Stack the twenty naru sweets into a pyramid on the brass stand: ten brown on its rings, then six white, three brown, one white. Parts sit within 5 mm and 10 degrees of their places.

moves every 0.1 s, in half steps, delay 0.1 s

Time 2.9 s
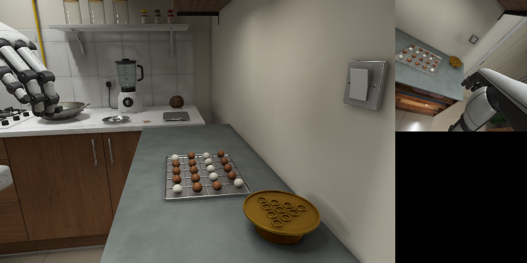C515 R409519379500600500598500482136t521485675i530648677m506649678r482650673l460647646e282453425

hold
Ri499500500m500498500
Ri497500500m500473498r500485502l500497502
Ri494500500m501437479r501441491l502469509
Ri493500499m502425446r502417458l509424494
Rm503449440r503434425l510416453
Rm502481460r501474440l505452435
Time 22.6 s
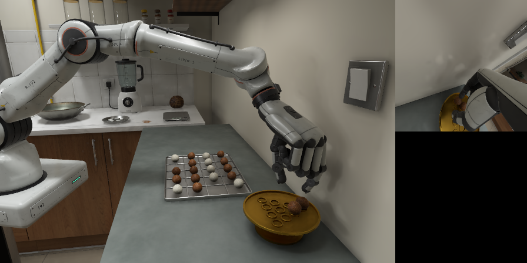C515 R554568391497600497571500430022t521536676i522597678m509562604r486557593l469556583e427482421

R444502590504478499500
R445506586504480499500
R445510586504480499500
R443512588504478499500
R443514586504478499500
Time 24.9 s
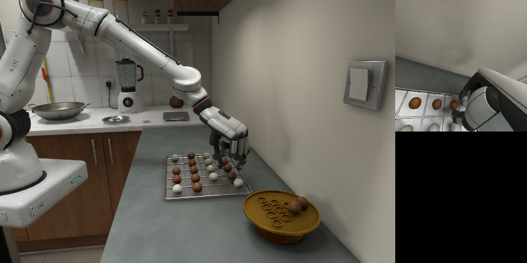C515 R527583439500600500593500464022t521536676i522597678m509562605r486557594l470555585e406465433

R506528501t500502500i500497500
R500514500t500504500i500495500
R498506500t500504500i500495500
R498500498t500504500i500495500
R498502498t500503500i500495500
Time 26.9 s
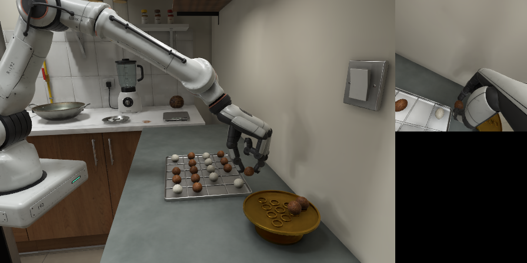C515 R539573415502600496600498493011t521543676i522587678m509563592r486559582l469558574e409466422

R527476430496474497500
R529478428496474497500
R532480419496470499500
R533482415496468499500
R528488426496472499500
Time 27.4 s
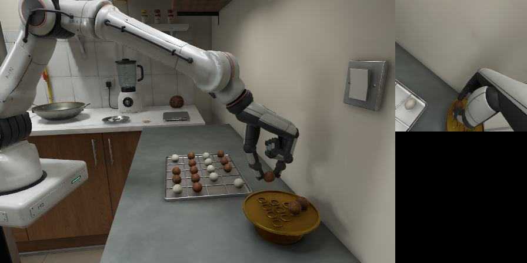C515 R547567394504600493598497520011t521543676i522587678m509563592r485560582l469558574e417473411

R521494443496478499500
R513500464498486498500
R507502479500494498500
R501502492500498498500
hold
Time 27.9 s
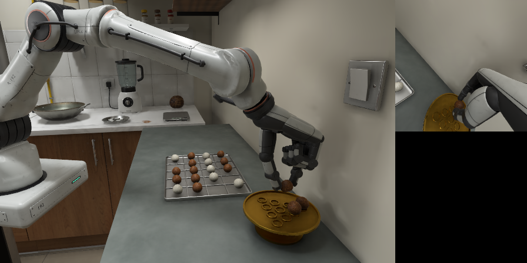C515 R551567385506600492595497532011t521543676i522587678m509563592r485560582l469558574e422479406

R498498500
hold
R498500500
R500514500
R502528498t501507499i500494499m500501500r500501499
R502534498
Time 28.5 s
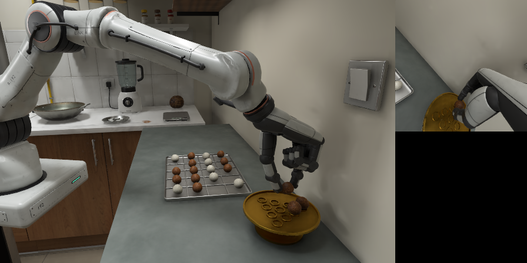C515 R552571385506599492595497532011t521543676i522588678m509563592r486560582l469558574e423480405

R501526496
R499516496
R500510498t501505499i501494499
Rt500501500i500498500
R500502500t500499500i500501500
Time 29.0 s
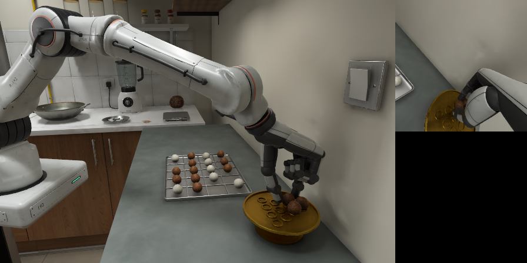C515 R553576384506599492595497531012t522543677i522589679m509563591r486560582l469558574e424482405

Rt500499500
R498498498t500498500i500502500
Rt500498500i500503500
Rt500495500i499506500m500499502r500499502l500499502
Rt500497499m500497505r500498506l500500504
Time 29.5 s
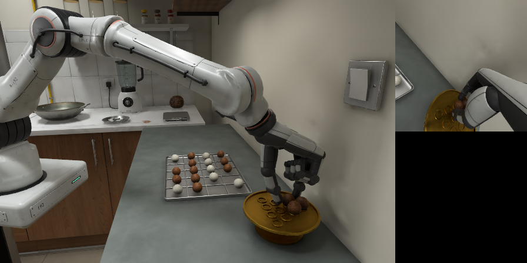C515 R553576384506599492595497531018t522539677i522593679m509563592r486560582l469558575e424482405

R498494500t500499500i500502499m500499505r500499505l500499505
R498480500t500498500i500502499r500500505l500500504
R489466506500502500500m500500503r500501504
R468462518502508500500t500499500i500501500m499500503r500500503l500500502
R448470533502516500500m499500503r500500503l501500502
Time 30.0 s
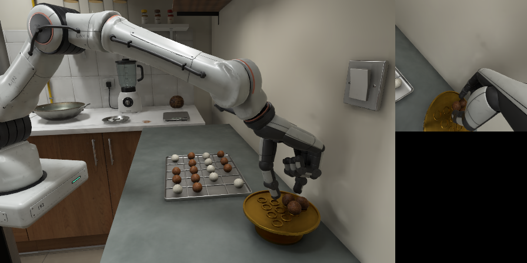C515 R550571386506600492596496529022t521536677i521597678m509562599r486559590l469558581e421478406

R430484548504526501500m500500503r500499502
R419500555504532501500m500500503r500499502l501499502
R415508556504534501500m500500503
R418510553504532501500m500500503r500499501
R426512548504528503500m500501503r500499501l501499501
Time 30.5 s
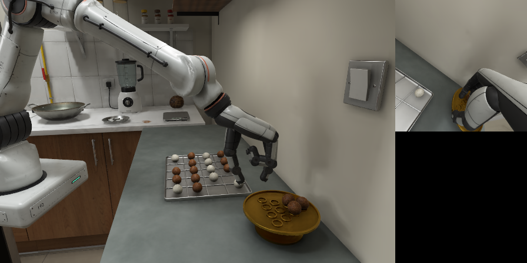C515 R530570399505600495600495501021t521536677i522597678m509561603r486558593l469556583e402462417

R433512543504524503500
R439512541504524503500
R443512538503522504500l500500501
R444512536503522504500
R441514538503524504500
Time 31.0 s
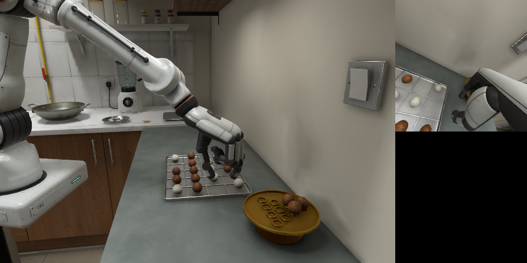C515 R513573410503600498598496479022t521536677i522597678m509562605r486557594l470556585e390457423

R437516541503524504500
R439516539503524504500
R448514533503522504500
R459512528503516504500
R470512518501512504500
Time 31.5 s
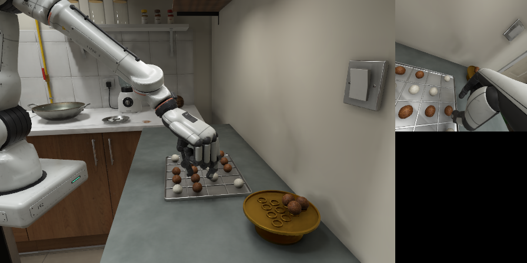C515 R499577420501600500591499459022t521536677i522597678m509562605r486557594l470556585e381454426

R481508511500508502500
R491504505
hold
hold
hold
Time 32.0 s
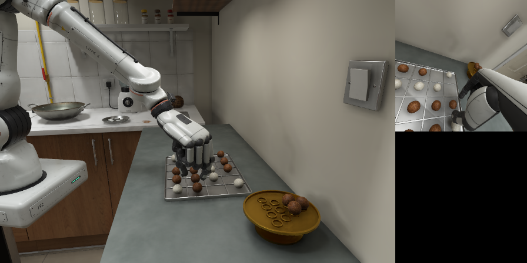C515 R496579422501600500590499456022t521536677i522597678m509562605r486557594l470556585e380454427

hold
hold
R503520494
R509540491
R509544491
R505530495500500500500t500503500i500497500
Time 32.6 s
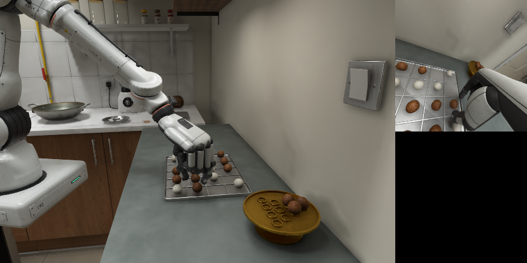C515 R498584420500600500590500456022t521536677i522597678m509562605r486557594l470556585e386455427

R500516498t500505500i500495500
R498506498t500505500i500495500
R498502498t500505500i500495500
Rt500504500i500495500
Rt500504500i500494500
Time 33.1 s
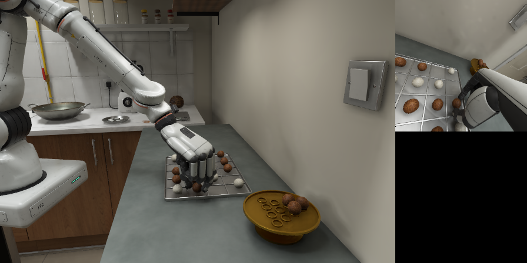C515 R498588420500600500590500456012t522543677i522591678m509562605r486557594l470556585e388456427

Rt500501499i500498499
Rt500504498i500496498m500500497r500500497l501500498
Rm500499495r500500496l501500496
Rt500506499i500496499m500500495r500500496
Rm500500495r500500496l500500496
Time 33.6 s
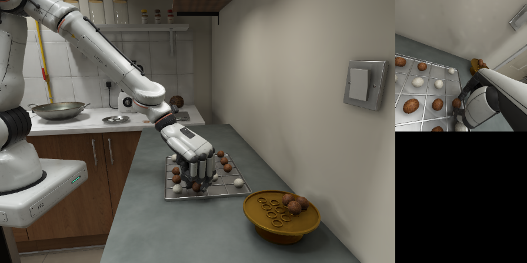C515 R498588420500600500590500456011t522543676i522589678m509562601r486557591l470556582e388456427

R498492498m500500496r500500496l500501496
R500478498i501495499m500500496r500501496
R511466488500504500500m500500496l500501498
R528460470500508498500i501494499r499502498l500501498
R546458453502516498500r499502498
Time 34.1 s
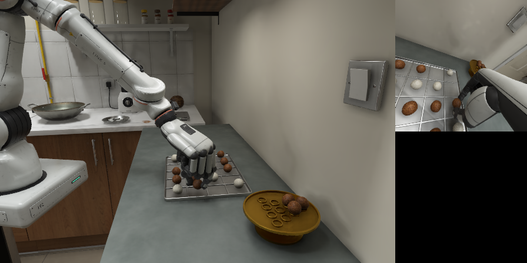C515 R500583418500600500589500454011t521544676i522589678m509563595r486558585l469557577e387456426

R555462444502526498500
R561464441501532496500t500506499m500500499r500501498l501500499
R562468439499534494500m500501498
R562468439499534494500r500501498l500501499
R562472439499534494500t501506498l500501499
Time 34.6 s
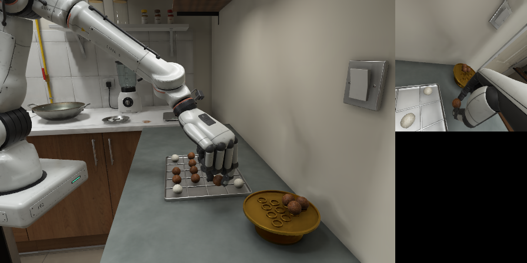C515 R516574403503600501574498433011t521544677i522589678m510563593r486559583l470558575e397460424

R564474437501534494500
R564476437501532494500
R564478437501532494500
R562482439501532494500
R557488446499530494500
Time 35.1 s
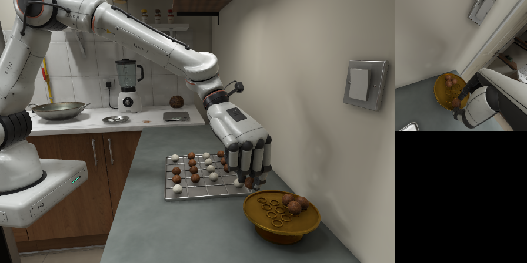C515 R534568387508600502551498414011t522544676i522589678m510563592r486560582l469559574e413469420

R543494456499522496500
R529498472499514496500
R518500481499510496500
R507500491
R501500496
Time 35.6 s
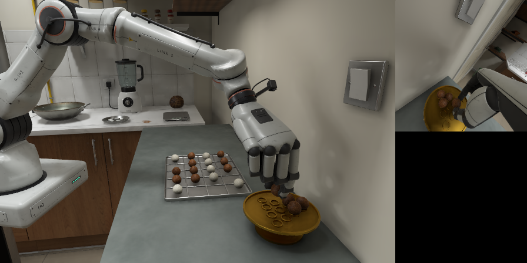C515 R544567378510599502536498407011t522544676i522589678m510563592r486560582l469559574e421476418

hold
R498498500
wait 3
R498498500
hold
R498498500500502500500
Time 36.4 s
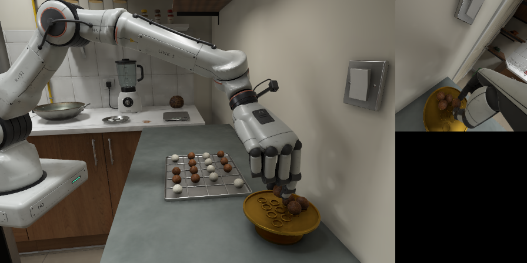C515 R544567378511599501536497407011t522544676i522589678m510563592r486560582l469559574e421476418

hold
R498498500500500500500
R498500500
R498516500
R498532500
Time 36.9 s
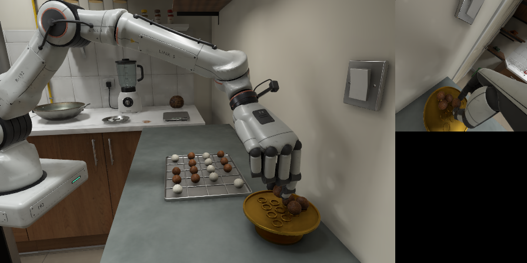C515 R544569378511599501535497406011t522544676i522589678m510563592r486560582l469559574e422477418

R500536500
R502528500
R502518500
R500510500t501504500i501495499
R500502500t500501500i500498500
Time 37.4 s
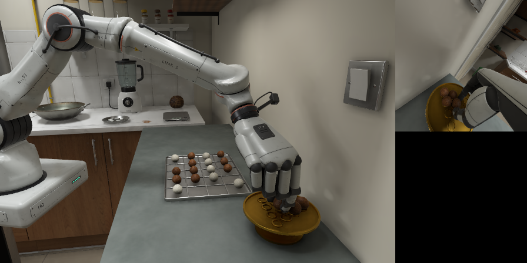C515 R545576378511599501535497407011t522544676i522589678m510563592r486560582l469559574e424479418

R498502500t500499500i500501500
Ri500502500
Rt500499500i500502500
Rt500498500i500502500
Rt500496500i500503500
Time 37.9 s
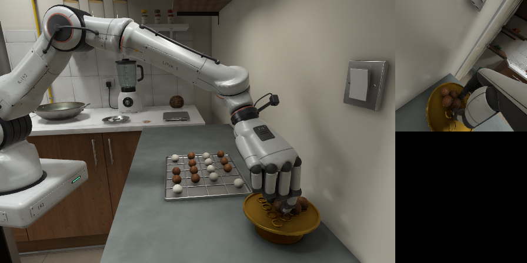C515 R545576378511599501535497406014t521542677i522592679m510563592r486560582l469559574e424479418

Rt500497500i499503500m500500503r500499503l501498503
R498492498t500498500i499503500r500500505l501498505
R498476498t500497500i499503499m500497507r500499506l500499505
R491464509500498500500m499499505r500500505l500500504
R470462534500494502500i500501500
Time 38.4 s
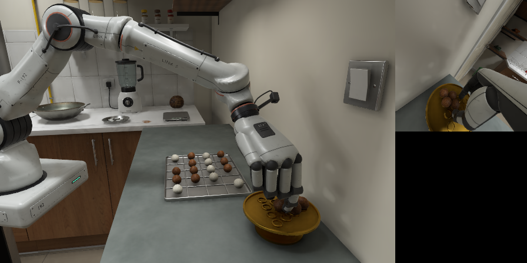C515 R544572378511599501536497407020t521537676i521596678m509561599r486559589l469557580e423478418

R449472559498490502500m500500503r500500503l500500502
R435486575498488502500m500500503l500500502
R428502582499484504500m500500503r500499502
R429510584499482506500m500500503r500499502l501499502
R429512584499484508500m500500503
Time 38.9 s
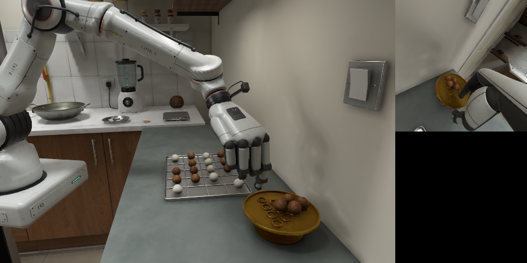C515 R528570398508600500548496412022t521536676i521597678m509561603r486558592l469556583e408465425

R429512584499484506500m500501503r500499502
R427514585501482506500r500499501
R427516585501482506500
R427518587501484508500
R429520586501484508500
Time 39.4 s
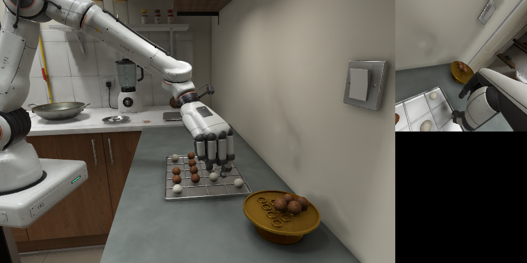C515 R509574421504600499561497421022t521536676i522597678m509562605r486557594l469556584e394458431

R434520578501484506500
R445518560501486506500
R459514544503490506500
R475510528503494504500
R486506514
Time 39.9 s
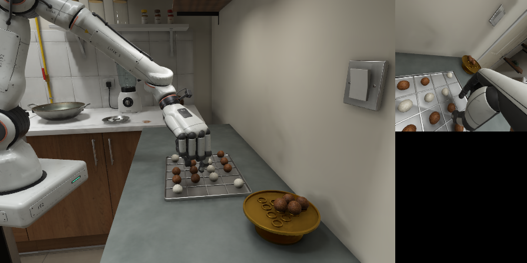C515 R496578437501600499569499428022t521536676i522597678m509562605r486557594l469556584e387456433

hold
R498500500
hold
hold
R503520494
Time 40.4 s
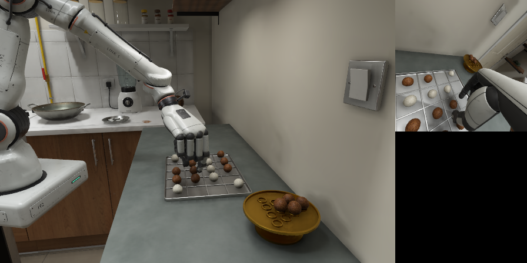C515 R495579437500600500569500428022t521536676i522597678m509562605r486557594l469556584e387456433

R509538489
R507540489
R503528494t500502500i500496500
R499518496t500505500i500494500
R499510496i500494500
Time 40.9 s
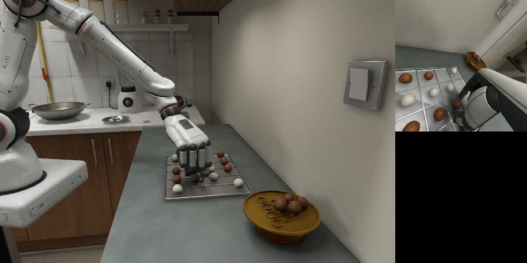C515 R497588436500600500569500428018t521538676i522594678m509562605r486557594l469556584e393458435

Rt500504500i500494500
R498498498t500504500i500494500
Rt500499500i500496500
Rt500503499i500495498m500500499r500500499
R498496498t500506498i501493497m500499495r500500496l501500496
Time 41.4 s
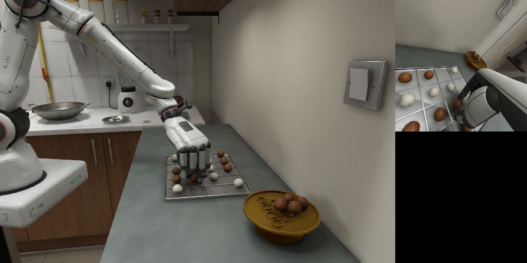C515 R497588436500600500569500428013t521540677i522588679m509562605r486557594l469556584e393458435

R500484498t501507498i501495498
R503470492t501508499i501495499m500500495r500500496l501501496
R518462471502496500500m500500495r500500496l501501497
R535462447502494500500i501494499r500500496l501501497
R551464427502490500500m500500496r500501496l500501497
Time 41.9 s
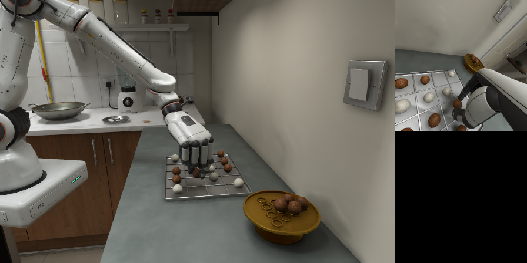C515 R501581430500600500571500429012t521542677i522588678m509562597r486557587l470557578e391457432

R556466420502488498500m500500496r500501496l500501497
R558468418502486498500
R559470415502486498500m500501497r499502498l500501498
R557474416501486496500
R557474416501486496500
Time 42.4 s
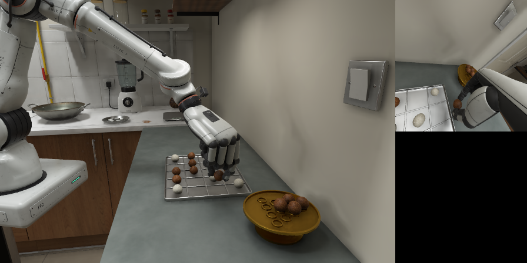C515 R518574408500600503579502439012t522542677i522588678m510563592r486559582l469559574e397459425

R559476413499486496500r500501499
R559478415499488496500
R559480415501488496500
R559480415501486496500
R559484415501486496500
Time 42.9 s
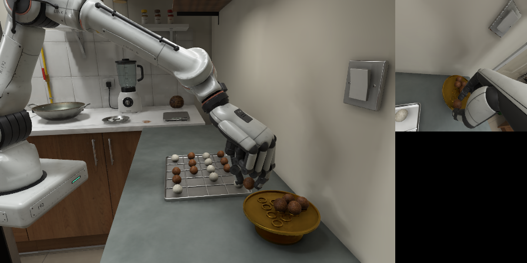C515 R534568385501600504587502450012t522542677i522588678m510563592r486560582l469559574e408466415

R556488420501488496500
R546494435501490496500
R532498453501492496500
R518502471499496496500
R512502484
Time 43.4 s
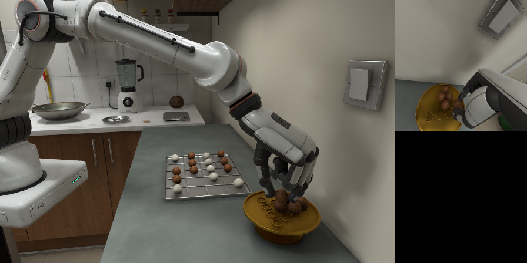C515 R545567370502600506591501458012t522542677i522588678m510563592r486560582l469559574e417475407

R505500493500500498500
hold
R496500501500500498500
hold
hold
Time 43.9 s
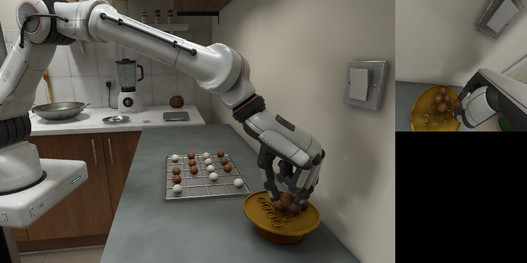C515 R546567369503600506591500458012t522542677i522588678m510563592r486560582l469559574e418475406

R501516504
R503534508
R501538508
R501526504
R498516502
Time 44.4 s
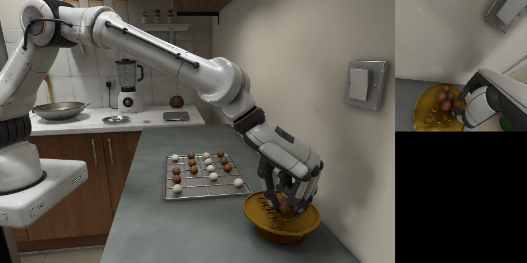C515 R547574370503600506591500458012t522542677i522588678m510563592r486560582l469559574e420477406

R499512504t501505499i500495499
R498506502t500502500i500498500
Rt500499500i500501500
R498500500t500498500
Rt500498500i500502500
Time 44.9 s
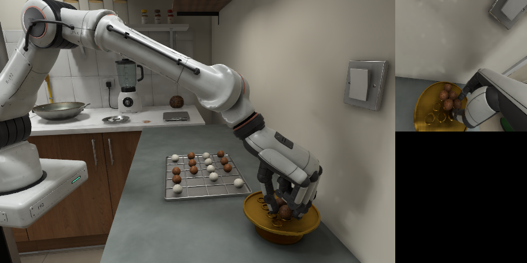C515 R547576370503600506591500458014t521541677i522590679m510563592r486560582l469559574e420478406

Rt500497500i500502500
Rt500496500i499505500m500500502r500499502l500499502
Rt500498499i499504499m499501505r500500505l500498505
R498490500m499500506r500499505l500499505
R498474500t500499500i500502500m500501506r500500505l500500504
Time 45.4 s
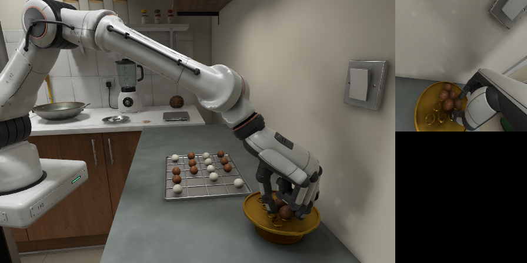C515 R547576370503600506591500458021t521537676i521595678m509563596r486559586l469557578e420477406

R494460513500502500500i500501500m500500503l500500502
R487454540500506500500m500500503r500500503l500500502
R479460571498510502500m500500503r500500503l501500502
R472478595498514502500m500500503l501500502
R470494607498516502500m500500503r500499502
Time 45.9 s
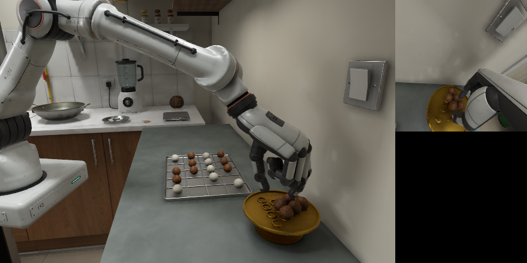C515 R543567384503600505588500452023t521536677i522597678m509563602r486559591l469557582e414470414

R468504609499516504500r500499502l500499501
R469508611499516504500m500499502l500499501
R469514611498516502500r500499501
R468516609498516502500m499499502l501499501
R468516607499516504500
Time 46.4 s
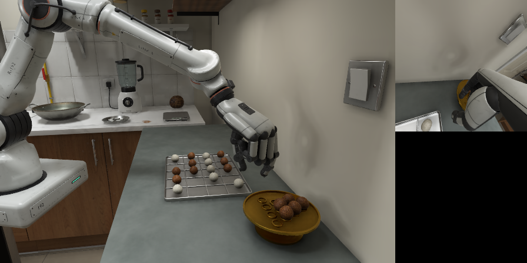C515 R535570413503600503579500439022t521536677i522597678m509562605r486557594l469556584e409466426

R468516607499516504500
R468520607499516504500
R468524607499516504500
R470524605498516502500
R473522597500514502500
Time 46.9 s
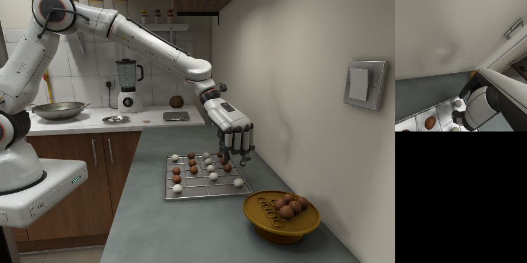C515 R528575441501600500568499427022t521536677i522597678m508561606r486557594l470555584e409467438

R476518578500512502500
R483512551500508502500
R488508532500504502500
R492504515
R497500506502500502500
